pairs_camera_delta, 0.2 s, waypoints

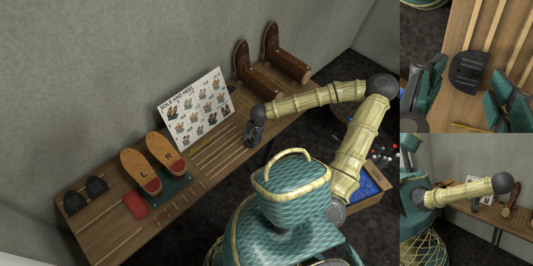R 280 34 1444, 2 54 84, -64 -64 42, 59. Base. Camera 1299, -3 -54 -84

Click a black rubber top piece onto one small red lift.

position x=+1 y=+5 z=+8 rotation rx=+0.1 ry=-0.3 rz=-0.4 | base forward=+0 left=+0 turn_left=+0.1
